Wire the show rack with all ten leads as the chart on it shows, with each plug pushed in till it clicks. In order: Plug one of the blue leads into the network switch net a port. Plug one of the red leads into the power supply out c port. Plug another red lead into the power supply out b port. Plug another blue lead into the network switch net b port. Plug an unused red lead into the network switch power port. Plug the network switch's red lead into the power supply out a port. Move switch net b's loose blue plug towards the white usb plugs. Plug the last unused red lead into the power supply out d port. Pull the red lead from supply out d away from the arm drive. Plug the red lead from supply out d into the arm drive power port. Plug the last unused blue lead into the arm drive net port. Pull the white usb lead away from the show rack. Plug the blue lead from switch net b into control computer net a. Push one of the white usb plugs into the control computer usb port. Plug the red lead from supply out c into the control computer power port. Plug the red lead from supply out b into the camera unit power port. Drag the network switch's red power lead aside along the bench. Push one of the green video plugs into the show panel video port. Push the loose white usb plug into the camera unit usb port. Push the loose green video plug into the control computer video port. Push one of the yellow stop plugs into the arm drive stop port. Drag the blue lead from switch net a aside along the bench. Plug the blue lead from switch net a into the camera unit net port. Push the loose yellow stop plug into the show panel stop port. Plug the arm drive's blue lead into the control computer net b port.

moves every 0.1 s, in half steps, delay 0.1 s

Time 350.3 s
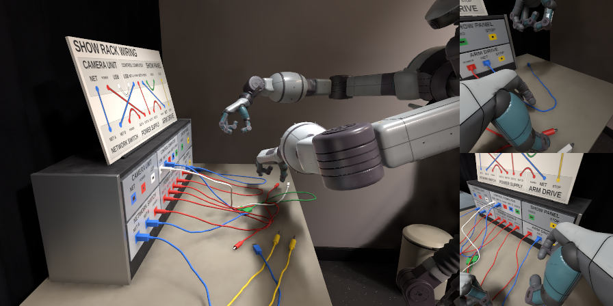C515 R507570581512588455403500475021t524529634i525587635m509554593e634525640 L541607553511588546587513453047t522489653i521396655m509446592e556544400

L508526522505500509500
L509532505
L514526488
L523514477
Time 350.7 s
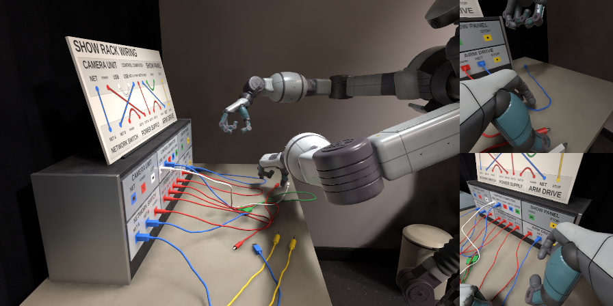C515 R507570581512588455403500475021t524529634i525587635m509554593e634525640 L543612555508588547587517453047t522488653i521396655m509446592e558551402

L526506474e506506477
L521504481t498502500
L512504489t497503500
hold
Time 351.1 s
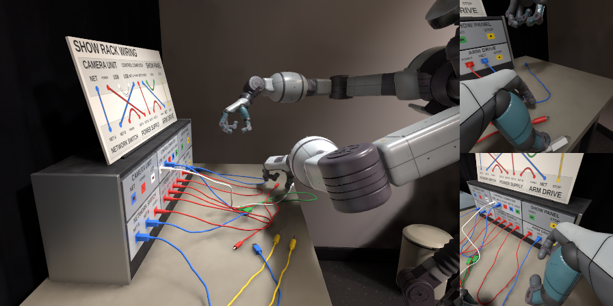C515 R507570580512588455403500475021t524529634i525587635m509554593e634525640 L547612551508587548587518454045t523486653i521396655m509446592e560553398

Lt497504500
L501504498
L501504498499500502500t496505500
Lt496506500
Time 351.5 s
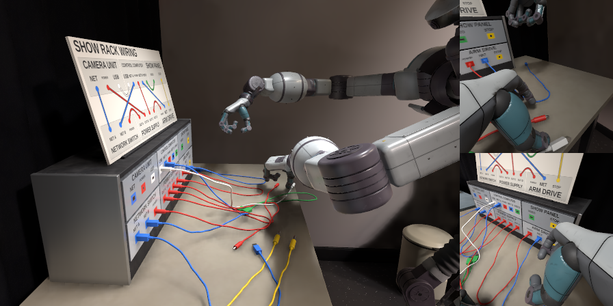C515 R507570581512588455403500475021t524529634i525587635m509554593e634525640 L548612550508587548587517454045t523486653i521396655m509446592e560553397

hold
Lt496506500
hold
Lt495506499
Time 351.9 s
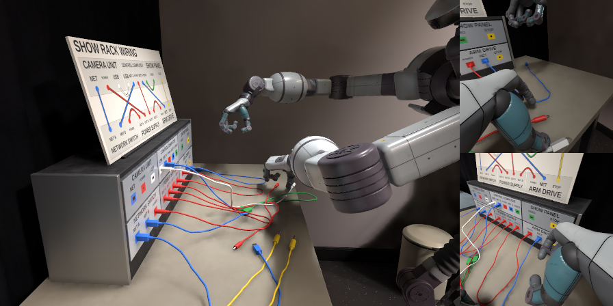C515 R507570580512588455403500475021t524529634i525587635m509554593e634525640 L548612550508588548587517454046t522487653i521396655m509446592e560553397

hold
hold
hold
hold
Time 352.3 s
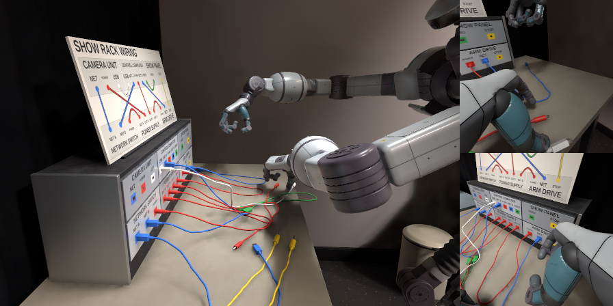C515 R507570580512588455403500475021t524529634i525587635m509554593e634525640 L548612550508588548587517454047t522489653i521396655m509446592e560553397

hold
L499506502497500498500t498500499i500501498
L496506505495500493500t500495493i501504492
L495508506495502491500t502490485i502507487
L494508508496502489500t503488482i503508483
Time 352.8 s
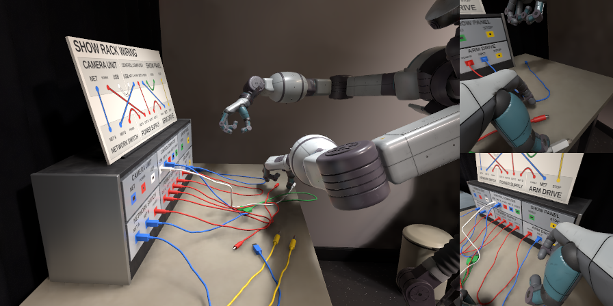C515 R507570580512588455403500475021t524529634i525587635m509554593e634525640 L548613551510588546587514454045t521488651i521399652m509446592e559551398

L494508508494500488500t502491487i502509488
L494512508493500489500t501492494i502509494
L494516508493500489500t500494498i501510498e491480521
L495518506495500491500t500494499i501506499e494486518
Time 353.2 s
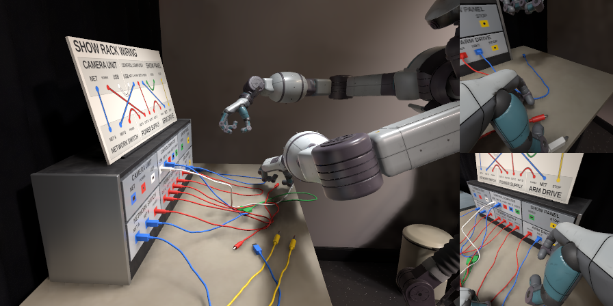C515 R507570580512588455403500475021t524529634i525587635m509554593e634525640 L547615552518589542588505453026t524474634i525410636m509446592e557548402

L498518503t500494500i501505500e498498509
L500520500t500498500
L501516498t500499500i500502500
L500512500t500499500
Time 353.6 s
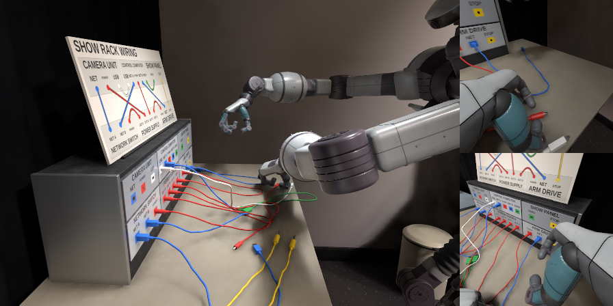C515 R507570581512588455403500475021t524529634i525587635m509554593e634525640 L546619553522589540588500452015t524467633i526418635m509446592e556547404

L500512500t500502500
L500512500t500498500i501504499m500500499
Lt500495499i501508498m500501496
Lt500492499i501510497
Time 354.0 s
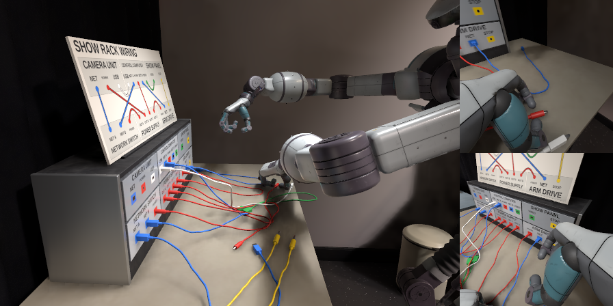C515 R507570580512588455403500475021t524529634i525587635m509554593e634525640 L546620553522589540588500452013t525466632i526421634m509446592e557548404

Lt500492499i501508498m500500496
Lt499493499i501506498m500500496
Lt499495499i501504499m500500496
Lt499495500i501504500m500500496
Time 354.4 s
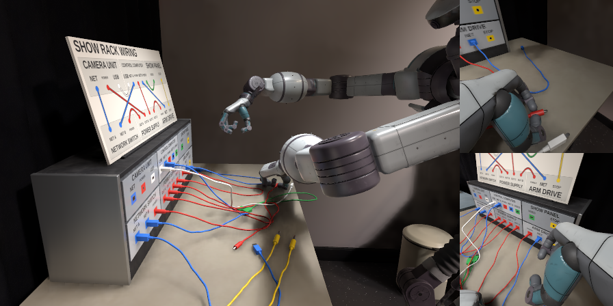C515 R507570580512588455403500475021t524529634i525587635m509554593e634525640 L547620553522589540588500452000t526458630i528430632m509446587e557548405

Lt499495500i501505500m500500496
R499500504 Lt499494500i500506499m500500496
R500502513 L497502500t499493499i500507498m500500497
R500502528 L499492502t499492498i501507497m500499497
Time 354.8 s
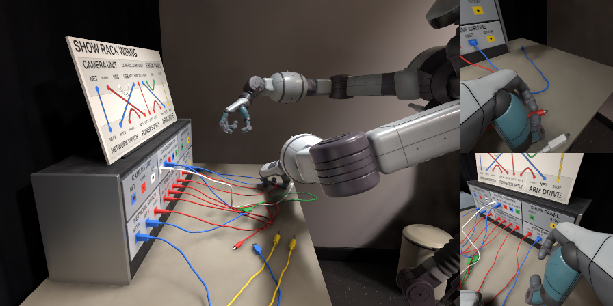C515 R507569581512588455403500475021t524529634i525587635m509554593e635525640 L547620553522589540588500452000t526457631i528431633m509446581e557548404

R503502548 L499480502
R506500563 L495452503t500493498i501507497m500498498e490464500
R507500572 L491418505t500496499i501504498e484440500
R508498570 L477396513t500497499e482426506
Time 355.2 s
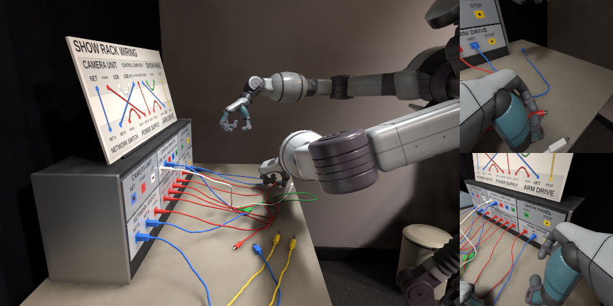C515 R508570590512588455403500475021t524529634i525587635m509554593e637525641 L546615553521589540588500453000t525456632i527431634m509445579e556545404

R506500563 L458394520i501504498e482422516
R503502548 L442398528t501495498i501505498e483420525
R501504531 L434402532t500497499i500504499e486424530
R502502517 L428404532e490430535
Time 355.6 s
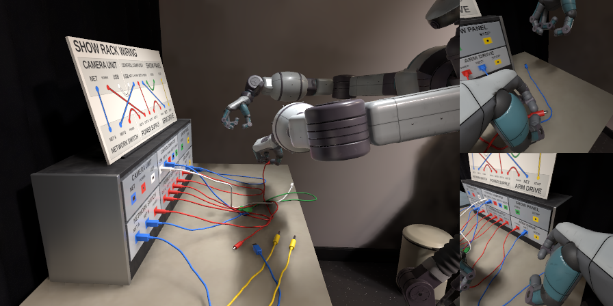C515 R509569603512588454403500475021t524529634i525587635m509554593e639525642 L538593557521589540588500453000t525456632i528431635m509444578e552529407

L427406534e493436535
L426406528e495444532
L423408520500496500500e497450533
L418414501500484503500e499452517
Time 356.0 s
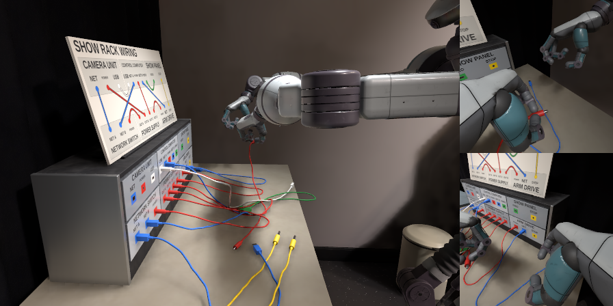C515 R509570605512588454403500474021t524529634i525587635m509554593e639525642 L522573564522589540588500452000t525457633i527431635m509444578e550515415

L418420481502466504500e502456501
R500500500 L418432455502448504500t501496498i501504497e503456490
L420442437501436506500t501495498i501505497e505454484
L426458423499430507500t501494497i501506496e505462484
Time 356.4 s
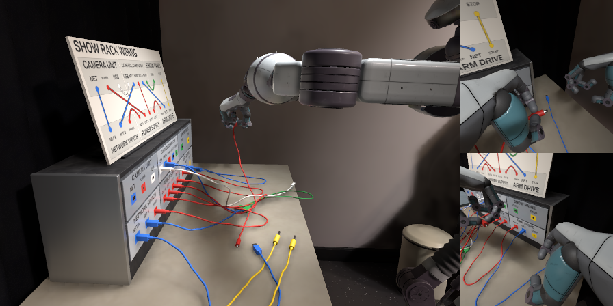C515 R509570606512588454403500474021t524529634i525587635m509554593e639525642 L503556561511589544596501474000t525457633i527431635m509444578e551505416

L433470414499428507500t501493497i501507496e504470488
L445492402499428507500t501492497e503480490
L456510394497428508500i502508495e503486490
L473528389495428506500e501498496
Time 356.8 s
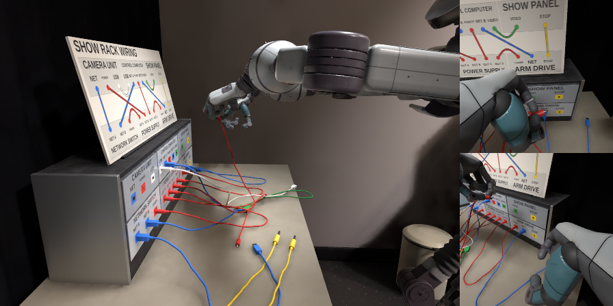C515 R509570606512588454403500474021t524529634i525587635m509554593e639525642 L488549542484589544597505525000t525457633i527431635m509444578e551499413

L485542391495428503500t501492496e499510502
L490550393495428503500e497522508
L490552393493428505500e496524515
L482554397492428504500e494532526
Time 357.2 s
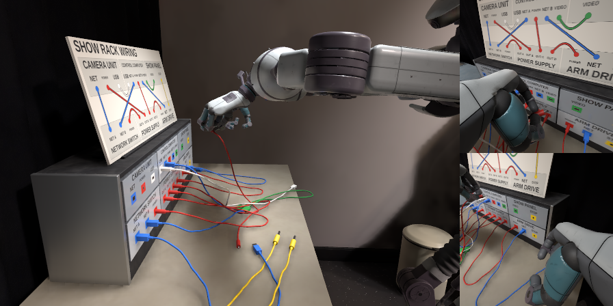C515 R509570605512588454403500474021t524529634i525587635m509554593e639525642 L482556518463588528571508570000t525456633i528431635m509444578e551501411

L468556405492428501500e493542541
L452560429493434499500e495546555
L438554459494448501500e496540573
R499500502 L441544484493464502500
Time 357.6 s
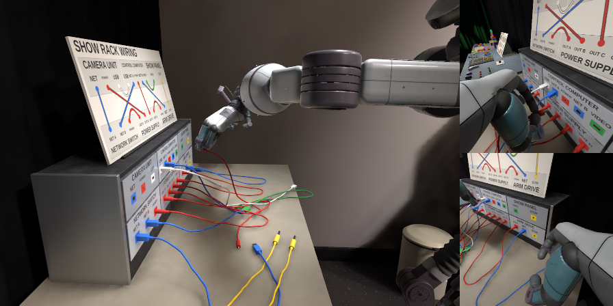C515 R509570605512588455403500474021t524529634i525587635m509554593e639525642 L475567497453588503528511595000t525456633i528431635m509444578e550509418

L454532497494478501500
L466518501498488503500
L479512501
L487510500
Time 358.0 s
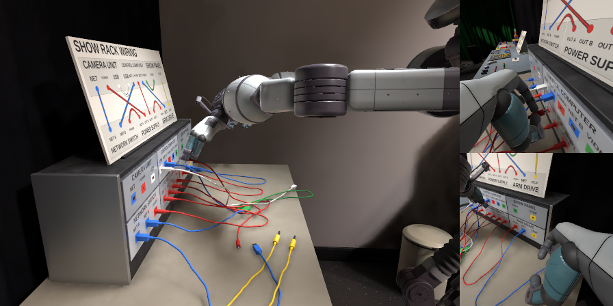C515 R509570606512588454403500474021t524529634i525587635m509554593e639525642 L464574495454588492510514599000t525456633i528431635m509444578e550514431

L492506501500500500500t502493497i501507495
L494504501t501496498i500505497
Lt501497499i500504498
hold
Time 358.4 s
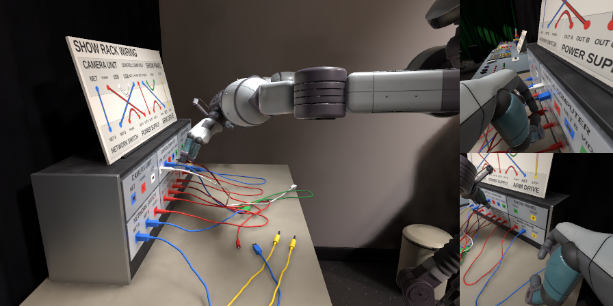C515 R509570606512588454403500474021t524529634i525587635m509554593e639525642 L462576495454588492509514599000t526457633i527431635m509444578e550515433

hold
L498500499500500497500
L494498501499500494500
L492498501502500491500
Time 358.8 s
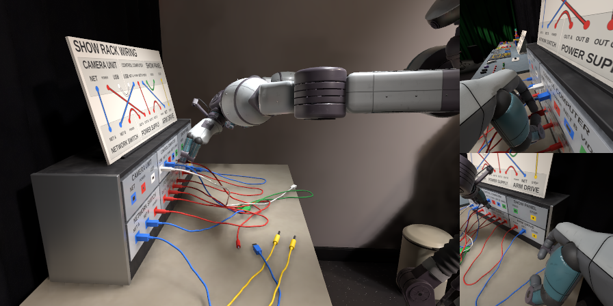C515 R509570605512588454403500474021t524529634i525587635m509554593e639525642 L462576495454589492509514599000t526457633i527431635m509444578e550515433

L489496501504500485500
L487496500502500484500
L486496502501500486500
L487498500500500490500
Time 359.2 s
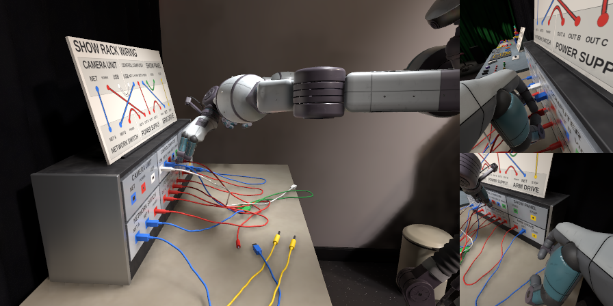C515 R509570605512588454403500474021t524529634i525587635m509554593e639525642 L460575495463593493510512599000t526457633i527431635m509444578e551515436

L490498500
L492500501
L492502501t501496498i501504497e501494508
L493502499t501497499i501503498
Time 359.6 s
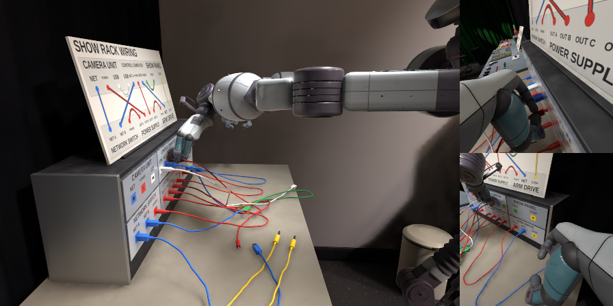C515 R509570606512588454403500474021t524529634i525587635m509554593e639525642 L458575495467594493511511599000t526457633i527431635m509444578e551515439

L494500498
Lt501495498i501504497
Lt501494498i501505497
Lt501493497i501506496
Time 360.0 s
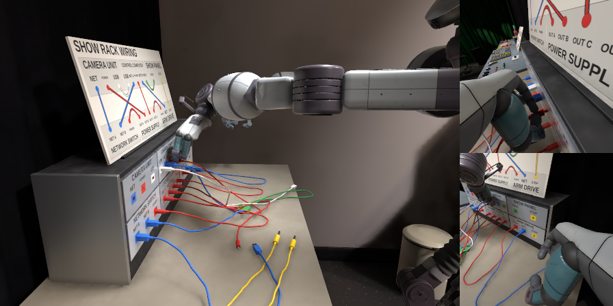C515 R509570606512588454403500474021t524529634i525587635m509554593e639525642 L457575495467594493511511599000t526457633i528431635m509444578e551514440

Lt501492497i501507496
Lt502489495i502510494m500500501
Lt503481490i504517489m500501502
L498502499501502498500t504475485i505523484
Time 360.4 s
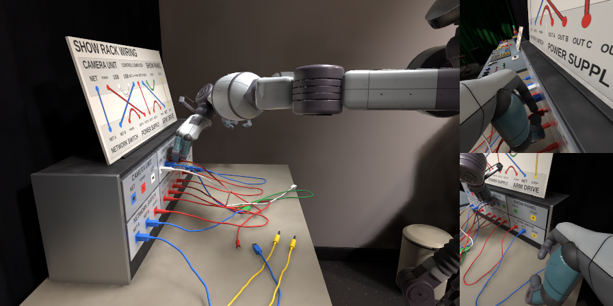C515 R509570606512588454403500474021t524529634i525587635m509554593e639525642 L457575495467594493511511599000t526457633i528431635m509444578e551514440

L494500498502504497500t504474485
L491500498501504496500t504474485i506524484m500500499
L488500498
L486500499t504473484i506524483m500499499
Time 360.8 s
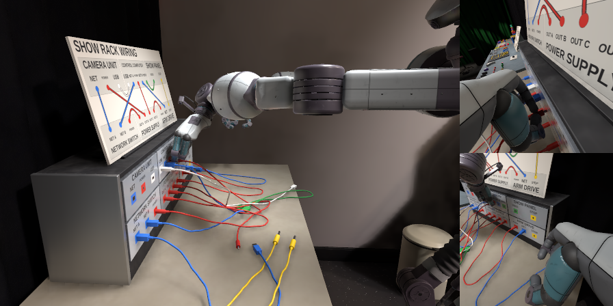C515 R509569605512588454403500474021t524529634i525587635m509554593e639525642 L457575495469595494513510599000t526456633i527432635m509445580e551514440

L483502499
L481502498
L480502499
L479502501t504475485
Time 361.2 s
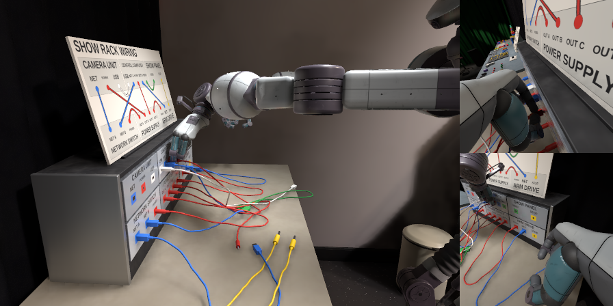C515 R510569605512588454403500474021t524529634i525587635m509554593e639525642 L455574495469595494514511598000t524455633i527431636m509444579e551514442

L479504501
L480502499
L481502498
hold
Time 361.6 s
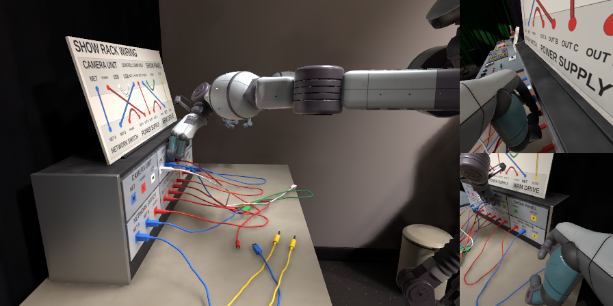C515 R510569605512588454403500474021t524529634i525587635m509554593e639525642 L454574496469595494514510599000t521455632i527431637m509444579e552515444

L496504499
hold
hold
hold
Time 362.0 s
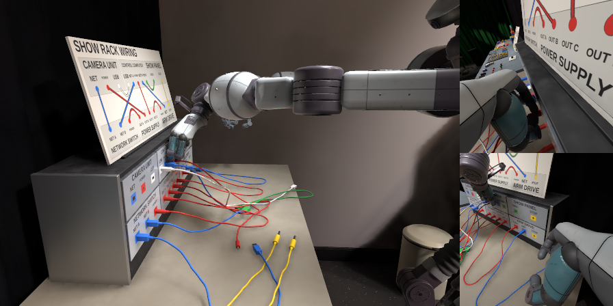C515 R509569605512588454403500474021t524529634i525587635m509554593e639525642 L454575496468595494513511599000t521454632i527431637m509444579e552515443

hold
hold
L497502500500500500500
hold
hold
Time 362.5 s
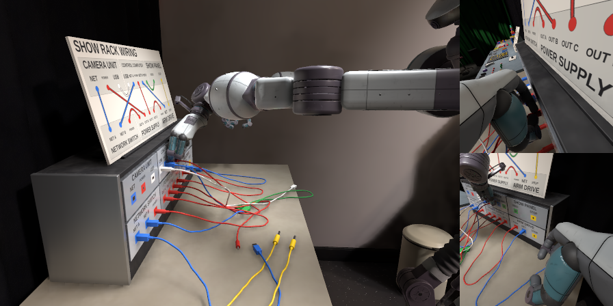C515 R509569605512588454403500474021t524529634i525587635m509554593e639525642 L454575496468595494513511599000t521454632i527431637m509444579e552515443

hold
L500500500500500500500
hold
hold
hold
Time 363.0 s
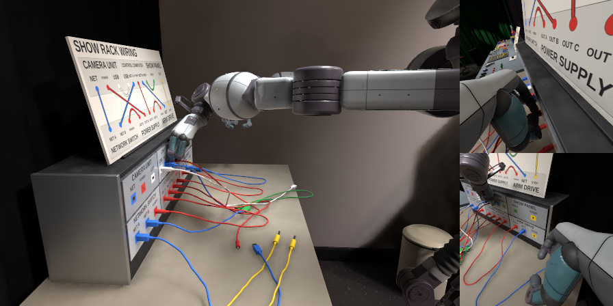C515 R509570606512588454403500474021t524529634i525587635m509554593e639525642 L454575496468595494513511599000t521454632i527431637m509444579e552515443

L500500500
hold
hold
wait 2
Lt503487494i503514492
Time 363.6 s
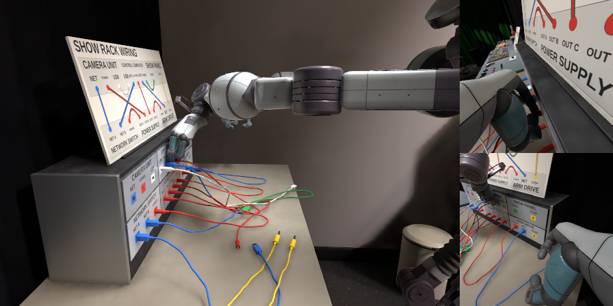C515 R509570606512588454403500474021t524529634i525587635m509554593e639525642 L454575496468595494513511599000t521454632i527431637m509444579e552515443

Lt499500500i500501500
Lt500501500i500499500
hold
Lt500501500i499499500
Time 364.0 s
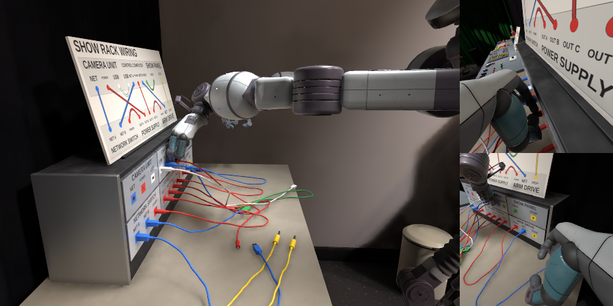C515 R509569605512588454403500474021t524529634i525587635m509554593e639525642 L454574496468595494513511599000t521456633i527430637m509444579e552515443

Lt500501500i499499500
Lt500505500i499494500m500500501
Lt502508500i499491499m500501506
Lt503506500i499490498m500502509
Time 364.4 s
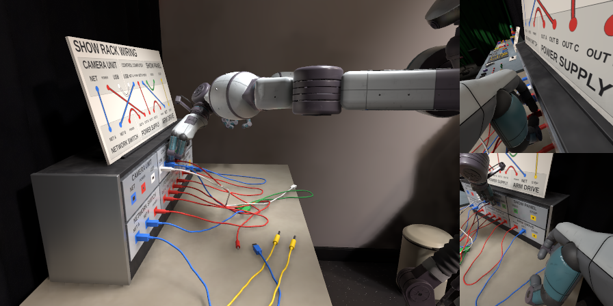C515 R509570606512588454403500474021t524529634i525587635m509554593e639525642 L454574496468595494513511599002t521459633i527428636m509444579e552515443

Lt502501500i499492499m500502509
Lm500500507
Lt501497500m499500505
Li500500501
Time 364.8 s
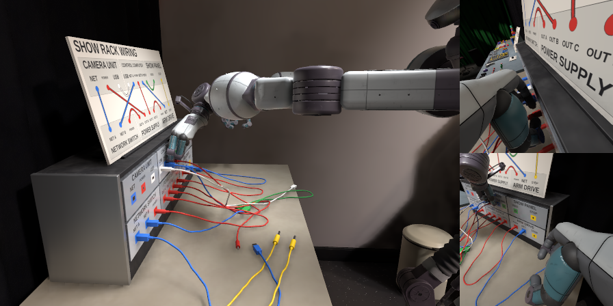C515 R509570605512588454403500474021t524529634i525587635m509554593e639525642 L454574496468595494513511599008t523462633i526420634m509446590e552515443

hold
Li500501501m500500501
Li500502501
hold
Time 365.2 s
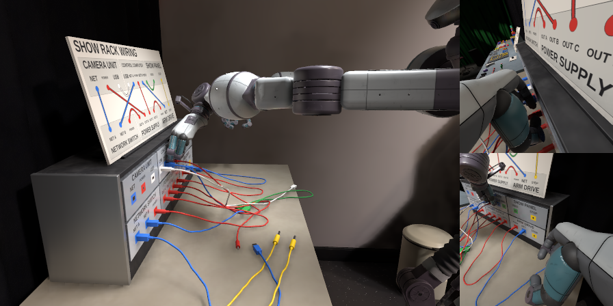C515 R509570606512588454403500474021t524529634i525587635m509554593e639525642 L454574496468595494513511599006t524460633i526420635m508446592e552515443

Li500502500
Li500502500
Li500502500
Lt500502501i499500500
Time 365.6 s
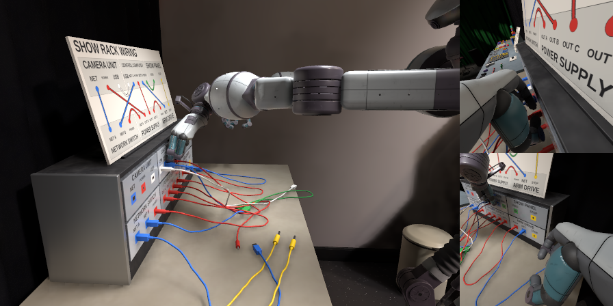C515 R509570605512588454403500474021t524529634i525587635m509554593e639525642 L454574496468595494513511599005t524460633i526422636m508446593e552515443

L498500499501502498500i500500499
L500494497t500502500
L507484498501502498500
L516468490502512501500t500503499i500497500
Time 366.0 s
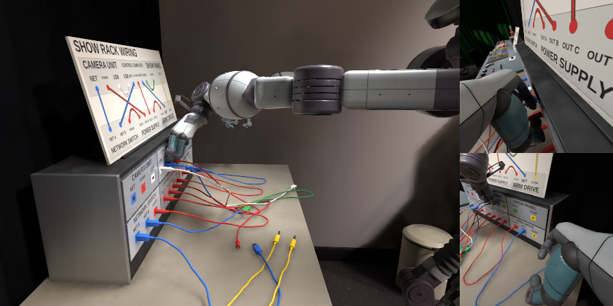C515 R509570606512588454403500474021t524529634i525587635m509554593e639525642 L454573495469595494514511598007t524462633i526422635m508446593e551514442

L527456473505526504500t500506500i499493500
L532450454506538505500t500509500i499491500e496452354
L525460433508546506500e507448337
L517476417509552505500e521464322
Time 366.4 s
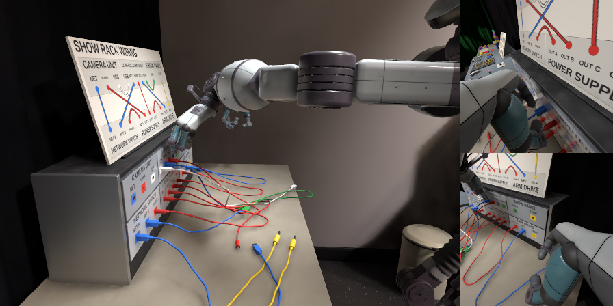C515 R509570606512588454403500474021t524529634i525587635m509554593e639525642 L459564489465594504534509593018t524469633i525415635m508446593e550507422

L512488407510556503500e535486314
L509492402512558502500e549496319
L507496398512558502500e564508323
L505496394514560501500e576514330
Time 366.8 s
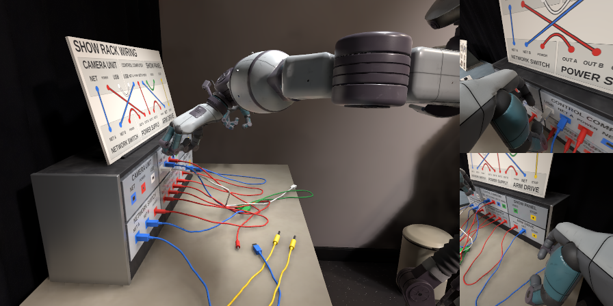C515 R509569606512588454403500474021t524529634i525587635m509554593e639525642 L462562471469592524569505572021t524471633i525413635m508446593e557503385

L506502390516564500500e586524341
L504496386514558501500e591518360
L504494378510540500500e584512388
L507494375507520501500e574510410
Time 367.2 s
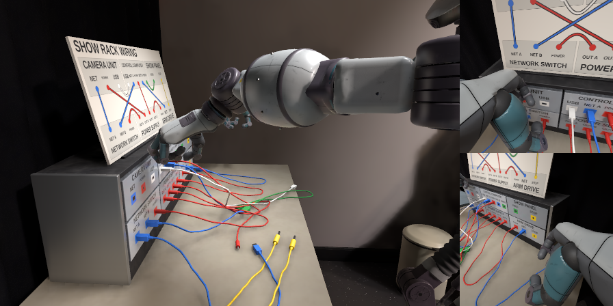C515 R509569605512588454403500475021t524529634i525587635m509554593e639524642 L464561448482589542592500538021t524471633i525413635m508446593e574506353

L510500378e568512424
L507496388e557508441
L505492407e549498455
L506500428
